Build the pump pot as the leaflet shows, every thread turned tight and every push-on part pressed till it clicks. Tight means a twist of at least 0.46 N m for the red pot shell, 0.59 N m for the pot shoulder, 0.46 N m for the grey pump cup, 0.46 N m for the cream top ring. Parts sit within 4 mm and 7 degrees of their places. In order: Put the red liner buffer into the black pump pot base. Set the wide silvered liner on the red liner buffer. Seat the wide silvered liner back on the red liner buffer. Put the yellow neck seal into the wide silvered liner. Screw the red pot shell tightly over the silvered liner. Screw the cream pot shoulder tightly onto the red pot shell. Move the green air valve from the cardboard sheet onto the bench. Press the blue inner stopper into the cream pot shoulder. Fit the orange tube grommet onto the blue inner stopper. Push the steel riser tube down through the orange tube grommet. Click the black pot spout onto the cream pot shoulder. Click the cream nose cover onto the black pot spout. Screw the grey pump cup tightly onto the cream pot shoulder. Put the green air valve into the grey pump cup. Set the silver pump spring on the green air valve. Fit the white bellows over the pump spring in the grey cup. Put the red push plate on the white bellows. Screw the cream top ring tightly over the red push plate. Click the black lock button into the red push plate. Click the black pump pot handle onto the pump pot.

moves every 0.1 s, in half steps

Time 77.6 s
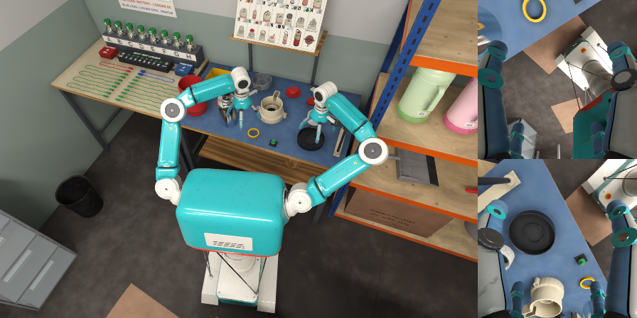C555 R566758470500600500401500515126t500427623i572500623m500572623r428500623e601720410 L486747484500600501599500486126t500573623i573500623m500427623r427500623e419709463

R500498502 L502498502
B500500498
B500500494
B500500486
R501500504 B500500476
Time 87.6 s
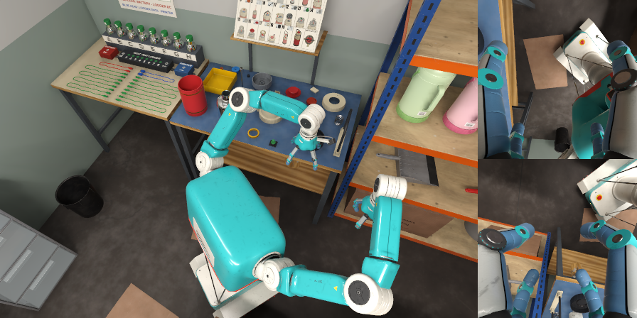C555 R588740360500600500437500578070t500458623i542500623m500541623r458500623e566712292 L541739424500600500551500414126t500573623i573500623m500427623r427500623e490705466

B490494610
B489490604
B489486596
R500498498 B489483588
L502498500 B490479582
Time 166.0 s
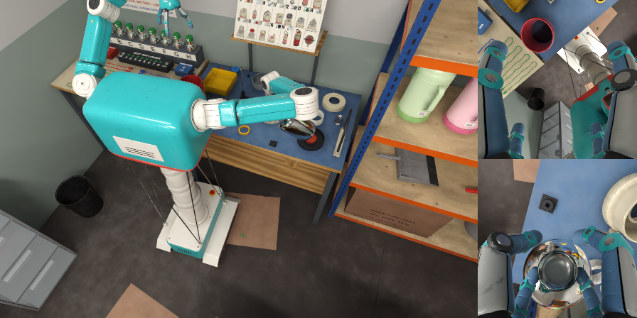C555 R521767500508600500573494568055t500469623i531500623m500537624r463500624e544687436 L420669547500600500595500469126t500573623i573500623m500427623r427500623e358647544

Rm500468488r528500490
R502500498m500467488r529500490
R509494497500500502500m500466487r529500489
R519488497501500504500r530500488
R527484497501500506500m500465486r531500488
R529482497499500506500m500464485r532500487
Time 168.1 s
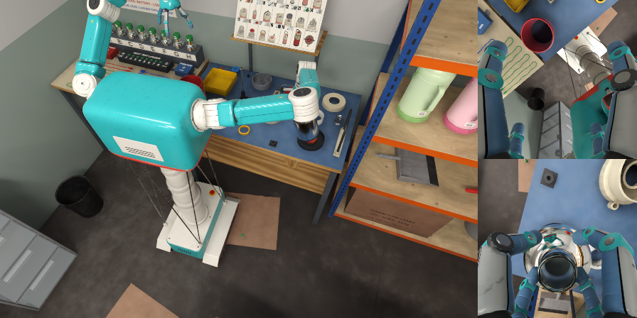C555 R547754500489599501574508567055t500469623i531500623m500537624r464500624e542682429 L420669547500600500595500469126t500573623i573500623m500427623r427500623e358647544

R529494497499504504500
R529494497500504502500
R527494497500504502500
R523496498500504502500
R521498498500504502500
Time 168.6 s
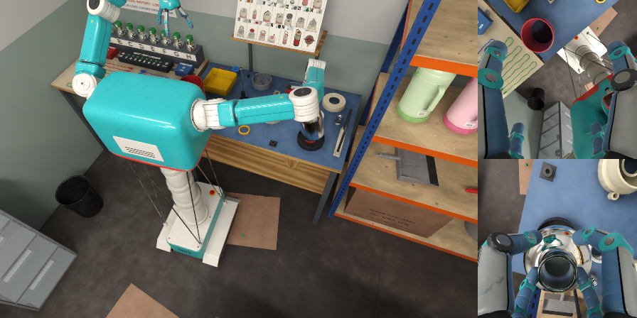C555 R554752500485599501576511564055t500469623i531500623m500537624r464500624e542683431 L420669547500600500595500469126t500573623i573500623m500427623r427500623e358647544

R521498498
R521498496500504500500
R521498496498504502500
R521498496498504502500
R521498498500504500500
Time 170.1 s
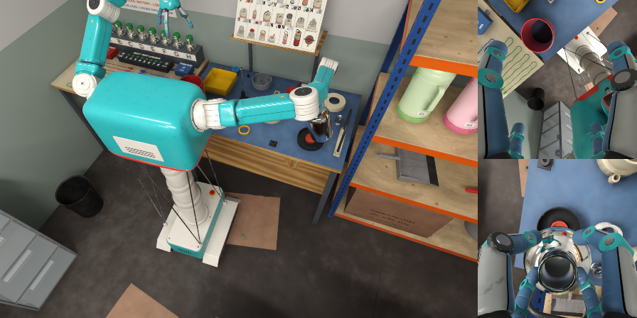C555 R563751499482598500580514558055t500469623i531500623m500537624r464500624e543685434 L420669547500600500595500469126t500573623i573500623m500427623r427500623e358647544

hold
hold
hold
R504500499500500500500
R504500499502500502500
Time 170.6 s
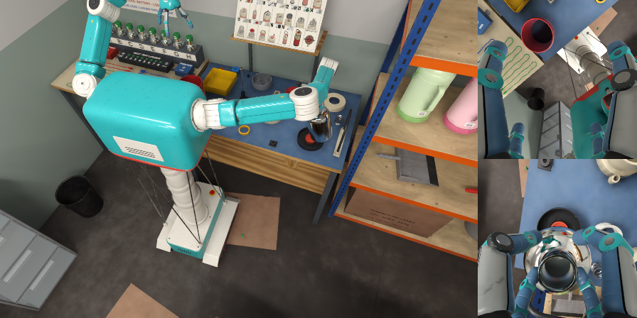C555 R563751499482598500580515558055t500469623i531500623m500537624r464500624e543685434 L420669547500600500595500469126t500573623i573500623m500427623r427500623e358647544

R505500497501500504500
R505498497501500506500
R507498497503500509500
R506498499503500509500
R507500497502500511500
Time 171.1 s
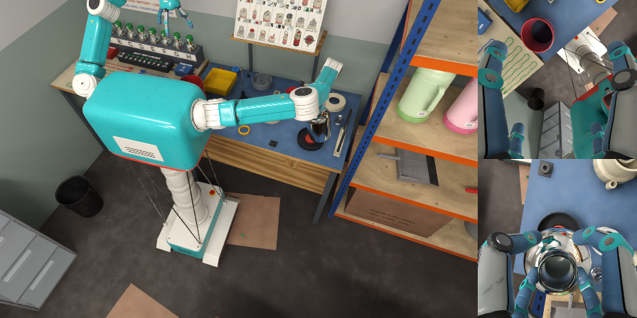C555 R564751499475597502579519558055t500469623i531500623m500537624r464500624e544686435 L420669547500600500595500469126t500573623i573500623m500427623r427500623e358647544

R509498497504500513500
R509498497504500513500e499492504
R509498497502500513500
R509500497502500511500
R509500497502500511500
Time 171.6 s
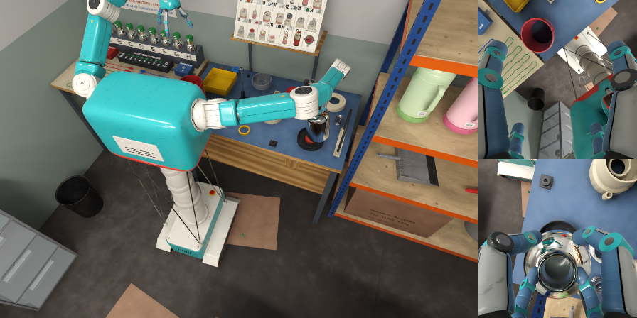C555 R565751498464593505577527559055t500469623i531500623m500537624r464500624e544688437 L420669547500600500595499469126t500573623i573500623m500427623r427500623e358647544

R507500497503500509500
R506500499501500506500
R506498499501500506500
hold
hold
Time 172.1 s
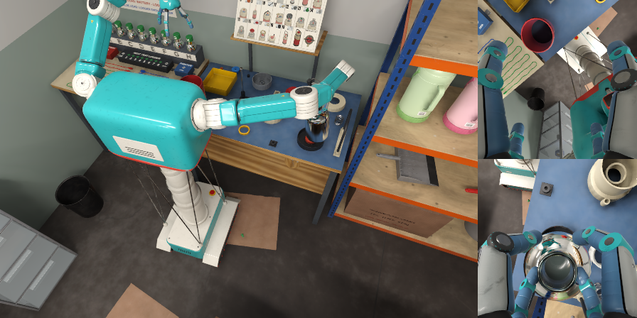C555 R565750498457590506575531559055t500469623i531500623m500537624r464500624e545690439 L420669547500600500595500469126t500573623i573500623m500427623r427500623e358647544

hold
R502502498
R500502500
R496502499
R494502501
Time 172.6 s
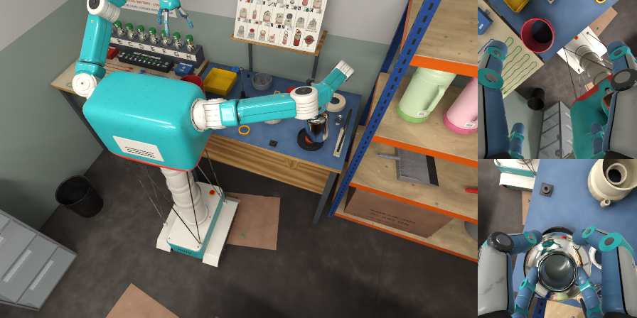C555 R564751498457590506575531559055t500469623i531500623m500537624r464500624e545690439 L420669547500600500595500469126t500573623i573500623m500427623r427500623e358647544

R489502502
R487502502
R487502502
R486502501
R487502502
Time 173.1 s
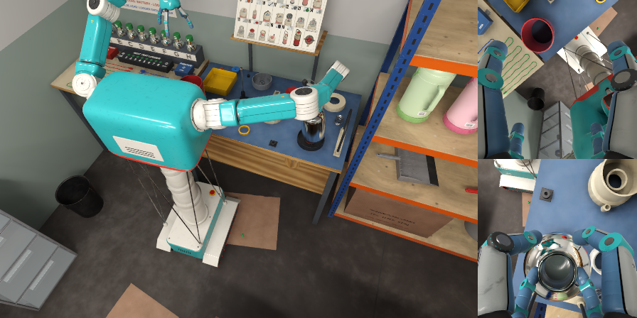C555 R560751499457590506575531559055t500469623i531500623m500537624r464500624e544688437 L420669547500600500595500469126t500573623i573500623m500427623r427500623e358647544

R492502501
R496502501
R498502500
hold
hold
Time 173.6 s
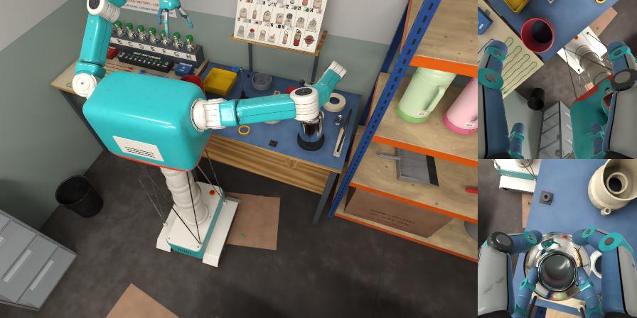C555 R558752499457590506575531559055t500469623i531500623m500537624r464500624e544688436 L420669547500600500595500469126t500573623i573500623m500427623r427500623e358647544

hold
hold
R504500501
hold
R504502503
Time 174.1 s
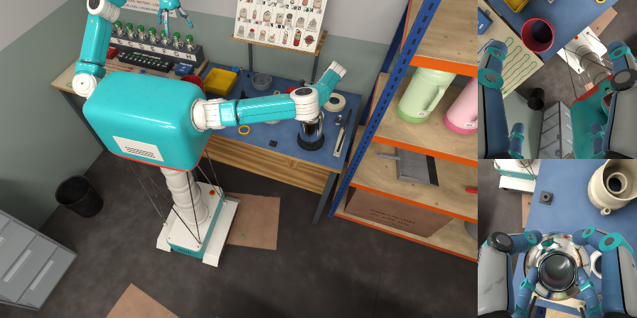C555 R558752499457590506575531559055t500469623i531500623m500537624r464500624e544688436 L420669547500600500595500469126t500573623i573500623m500427623r427500623e358647544

hold
R502502500
R502502500
R504504499
R504506499
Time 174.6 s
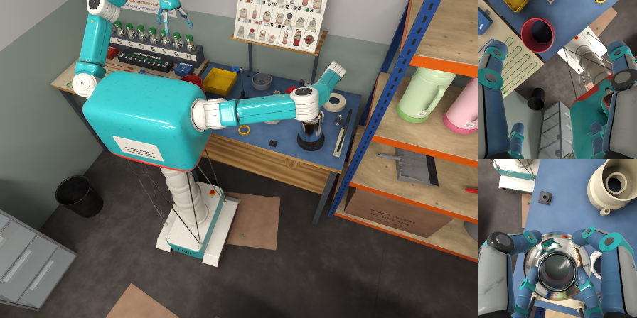C555 R558752500457590506575531559055t500469623i531500623m500537624r464500624e544688437 L420669547500600500595500469126t500573623i573500623m500427623r427500623e358647544

hold
R502504498
R502504498
R504504499
R504504499
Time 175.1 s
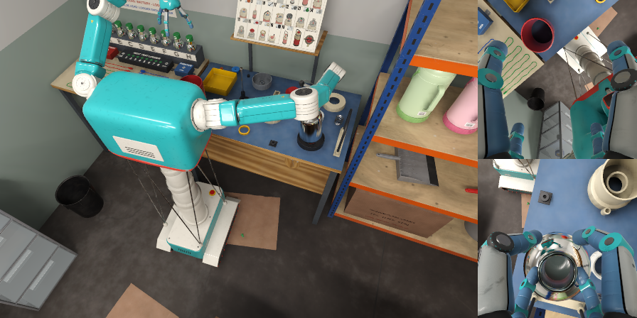C555 R558753500457590506575531559055t500469623i531500623m500537624r464500624e544689437 L420669547500600500595500469126t500573623i573500623m500427623r427500623e358647544

R504504499
R502504498
R502504498
R504504499
R504504499
R504506499
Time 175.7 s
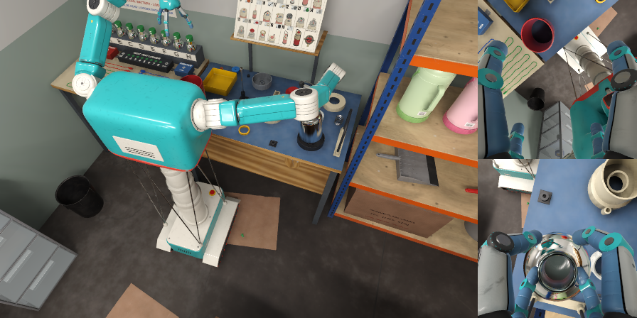C555 R558754500457590506575531559055t500469623i531500623m500537624r464500624e544689437 L419669547500600500595499469126t500573623i573500623m500427623r427500623e358647544

hold
R504502499
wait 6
R502500498
R502498498
R502498498
R498498500
R496498499
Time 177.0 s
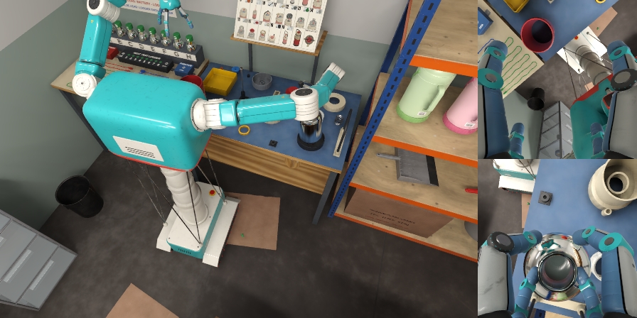C555 R557754500457590506575531559055t500469623i531500623m500537624r464500624e544689436 L420669547500600500595500469126t500573623i573500623m500427623r427500623e358647544

R498500500
R500502500
hold
R502502498
R502504498
R504502499 L503500496
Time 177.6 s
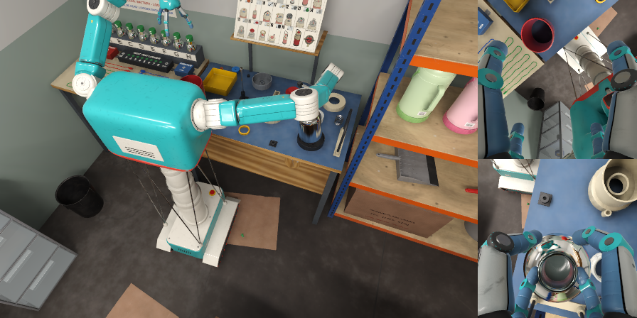C555 R556754500457590506575531559055t500469623i531500623m500537624r464500624e544689436 L419669546500600500595500469126t500573623i573500623m500427623r427500623e358647544

R506502499500500498500
R509502497499498496500
R509502496499498494500
R511504496499500492500
R513504496498502489500
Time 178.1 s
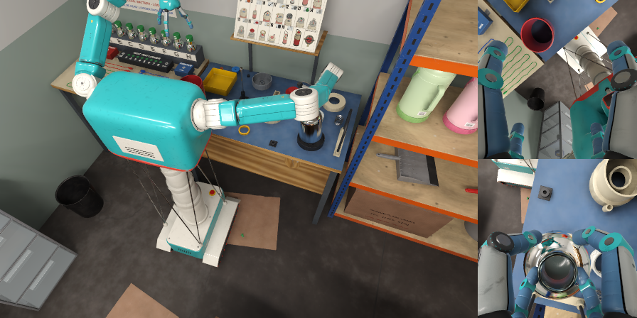C555 R558755500462592505576528559055t500469623i531500623m500537624r464500624e544688436 L419669546500600500595499469126t500573623i573500623m500427623r427500623e358647544

R515504497498500487500
R515504497498500487500
R515504497498500487500
R517504495498500487500
R517504495498500487500
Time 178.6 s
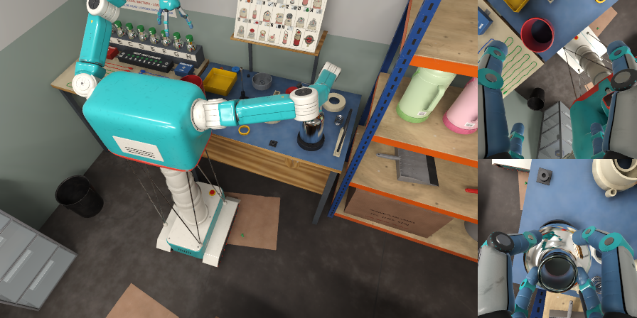C555 R561755499473596504579520558055t500469623i531500623m500537624r464500624e544687434 L419669546500600500595499469126t500573623i573500623m500427623r427500623e358647544

R515504495498500487500
R515504497498500487500
R513504496498500489500
R511504496497500491500
R511504498499500492500
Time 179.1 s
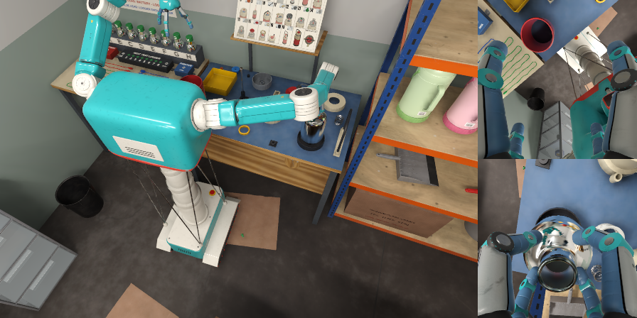C555 R564756498482598502580513558055t500469623i531500623m500537624r464500624e544686434 L419669546500600500595500469126t500573623i573500623m500427623r427500623e358647544

R509504497
R505502497498500498500
R505502497
hold
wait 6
R504500499t500494500i506500500m500465484r534500484
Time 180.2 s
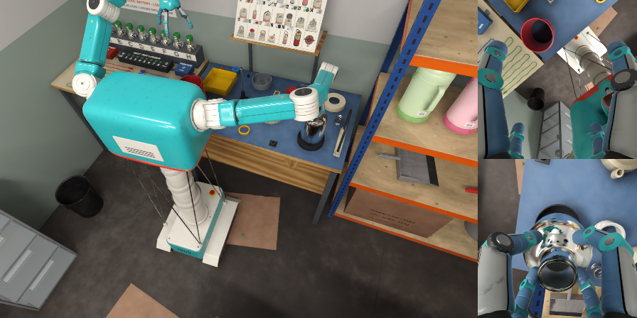C555 R565756498484599502581512558055t500469623i531500623m500537624r464500624e543686433 L419669546500600500595500469126t500573623i573500623m500427623r427500623e358647544

hold
Rr534500485
Rm500466485
R502500498500500498500t500494500i507500500m500471488r528500488
Rm500472488r527500488
Rm500473489r526500489
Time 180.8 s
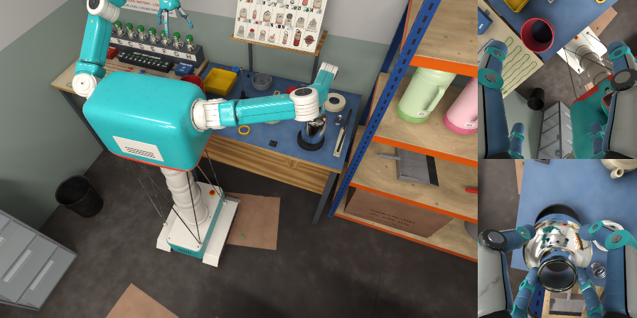C555 R565756498484599502581511558065t500459623i540500623m500537623r463500623e543686433 L420669546500600500595500469126t500573623i573500623m500427623r427500623e358647544

Rm500474490r525500490
Rm500475490r524500491
Rm500477491r523500491
Rr523500492
Rm500479493r522500493
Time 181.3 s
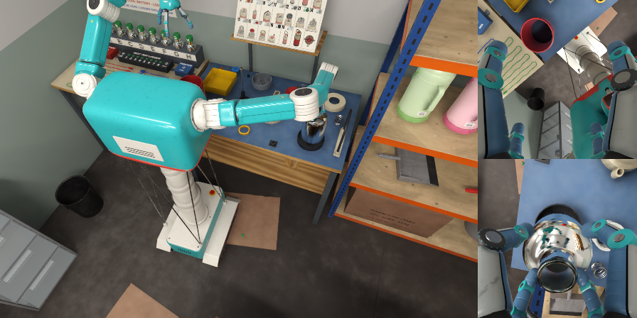C555 R565756498484599502581512558066t500458623i543500623m500537622r463500622e543686433 L420669546500600500595500469126t500573623i573500623m500427623r427500623e358647544

Rt500493500i507500500m500486496r515500496
Rm500488497r513500497
Rm500490498r511500498
Rm500491498r509500498
Ri501500500m500493499r506500499
Rm500495499r504500499
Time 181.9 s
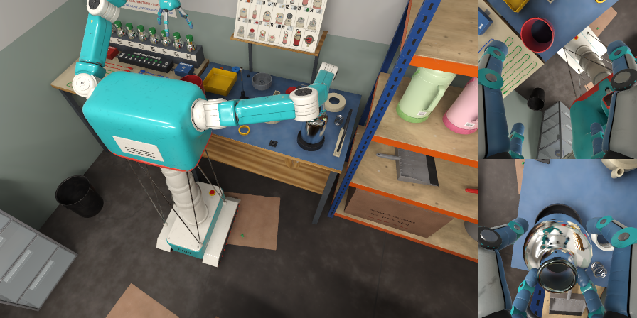C555 R565756498485599502581511558074t500451623i549500623m500538622r462500622e543686433 L420669546500600500595500469126t500573623i573500623m500427623r427500623e358647544

Rm500497500r503500499
Rm500499500r501500500
Rm500501500r499500500
Rm500503500r498500500
Rm500504500r497500500
Rm500505501r495500501
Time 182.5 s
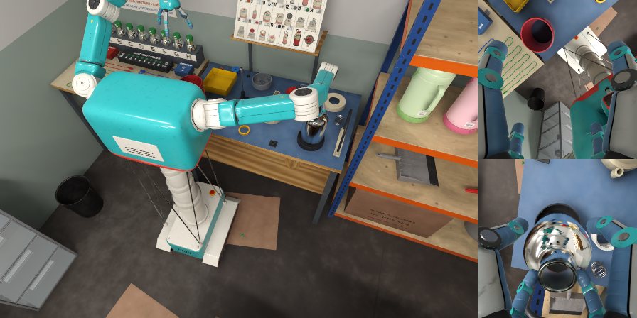C555 R565756498485599502581511558078t500451623i549500623m500542623r459500623e543686433 L419669546500600500595500469126t500573623i573500623m500427623r427500623e358647544

Rm500506501r493500501
Rm500506500r494500500
Rm500504500r496500500
hold
hold
Rr499500500
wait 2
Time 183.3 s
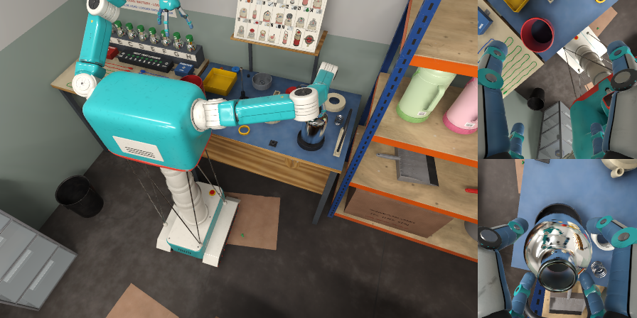C555 R565756498485599502581511558085t500451623i549500623m500549623r451500623e543686433 L419669546500600500595500469126t500573623i573500623m500427623r427500623e358647544

R504482499
R502460498t500504500i495500500m500496500r504500500
R498452500t500505500m500495500r505500500
R489460502500502500500i495500500
R465482512498506500500t500503500i495500500m500495500r505500500
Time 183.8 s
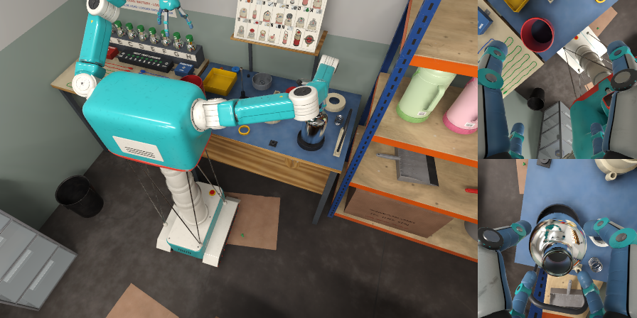C555 R563747498485599502581511558077t500455623i545500623m500545623r455500623e543683432 L419669546500600500595500469126t500573623i573500623m500427623r427500623e358647544

R437508521498510498500t500511498i483500497m500483497r517500497
R413526529498512498500t500504500i495500500m500494500r505500500
R399538532498512498500t500498500i503500500m500503500r497500500
R394544536498512498500t500495501i508500501
R396546536500514498500
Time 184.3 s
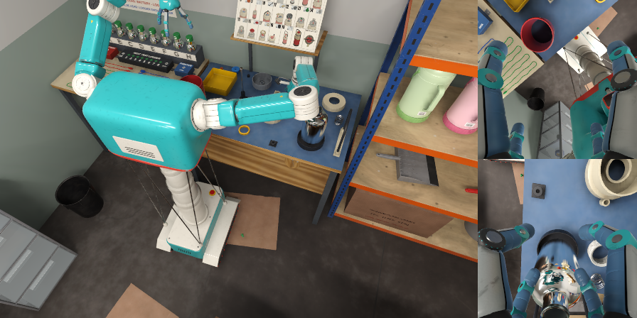C555 R539753506488599501587510549069t500458623i541500623m500540623r459500623e543684434 L419669546500600500595500469126t500573623i573500623m500427623r427500623e358647544

R398550536498520498500m500503500e508524554
R400556537499524496500
R406566534499530494500
R412580525497536493500
R416584517497534493500
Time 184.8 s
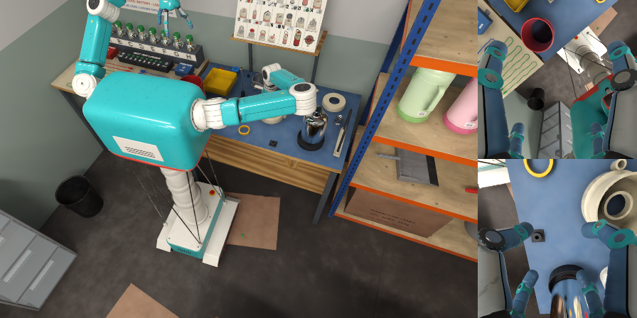C555 R512769515493600501596506526073t500457623i543500623m500543623r457500623e545695449 L419669546500600500595500469126t500573623i573500623m500427623r427500623e358647544

R414584513499528494500
R413584511501522496500
R417586509501522496500
R428588507501520496500
R440588505501518496500e461570570
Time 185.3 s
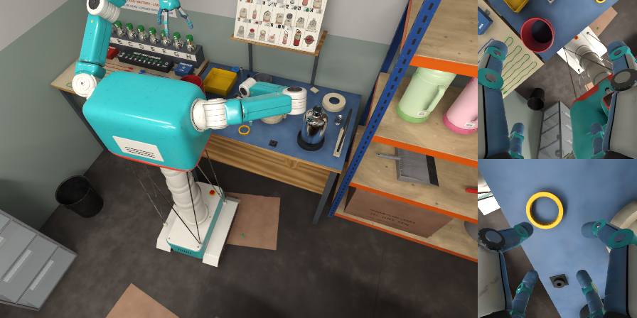C555 R489792518499600500600501504073t500457623i543500623m500543623r457500623e540715467 L419669546500600500595500469126t500573623i573500623m500427623r427500623e358647544

R461572503500514498500e464556552
R480554500500508498500
R494530499500504500500
R500512498
hold
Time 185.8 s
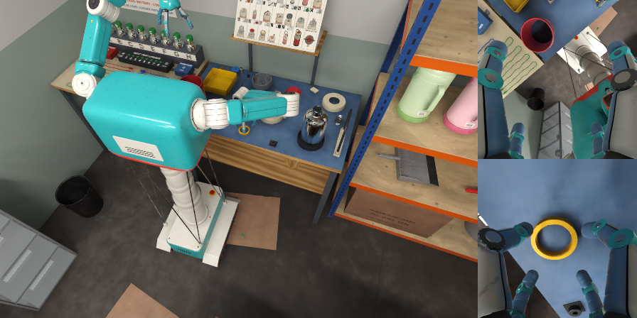C555 R483804519500600500600500497073t500457623i543500623m500543623r457500623e535723472 L419669546500600500595500469126t500573623i573500623m500427623r427500623e358647544

hold
R500516498
R499532496500502500500i499500500m500499500r501500500
R497540495t500501500i498500500m500498500r502500500
R499536496t500503500m500497500r503500500
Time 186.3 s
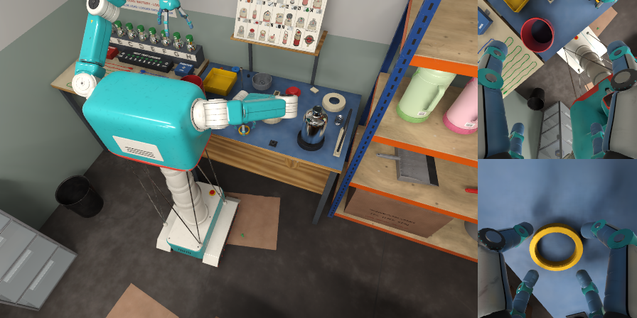C555 R482811518500600500600500496071t500457623i542500623m500542623r458500623e534726472 L419669546500600500595499469126t500573623i573500623m500427623r427500623e358647544

R500522498t500502500m500498500r502500500
Rt500502500
R500502498
Rt500504500i496500500m500496500r504500500
Rt500505500i495500500m500495500r505500500
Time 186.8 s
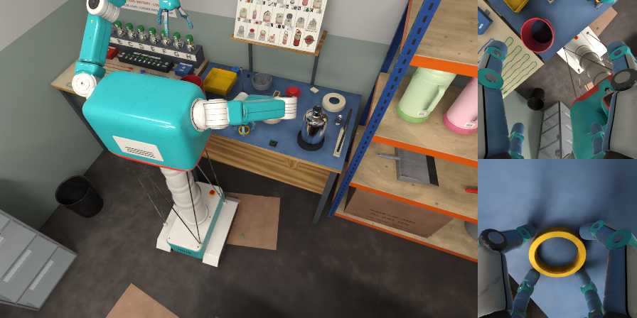C555 R482812518500600500600500496065t500461623i539500623m500539623r461500623e533728472 L419669546500600500595499469126t500573623i573500623m500427623r427500623e358647544

Rt500505500m500495500
Rt500505500i495500500m500495500r505500500
Rt500502500i499500500m500498500r502500500
Rt500501499i499500500
hold
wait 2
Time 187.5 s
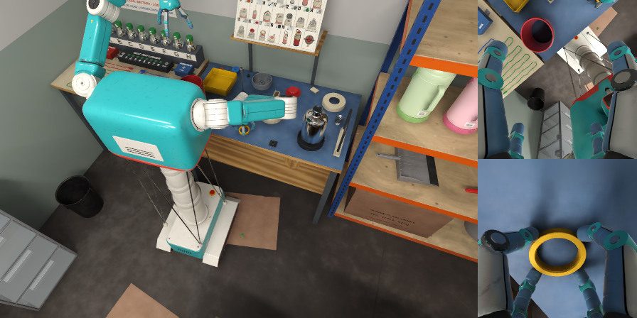C555 R482812518500600500600500496060t500464623i537500623m500537623r463500623e533728472 L419669546500600500595500469126t500573623i573500623m500427623r427500623e358647544

R507482497500508500500
R514458492502516500500
R535436484502526500500
R555424476500534500500t500501500
R569414470500540500500
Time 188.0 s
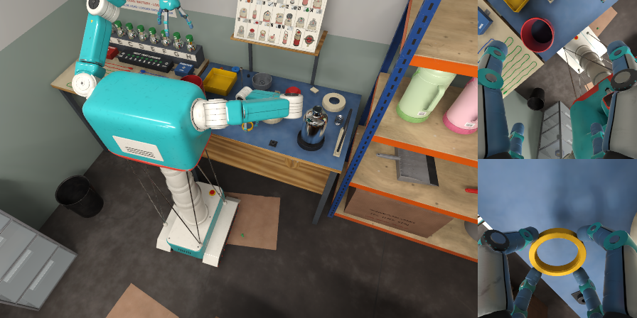C555 R489799516500600500597500478060t500464623i537500623m500537623r463500623e539719465 L419669546500600500595499469126t500573623i573500623m500427623r427500623e358647544

R575408467500544500500
R575404467500548502500
R575402469500552502500
R578406476500556500500
R585410479500556500500
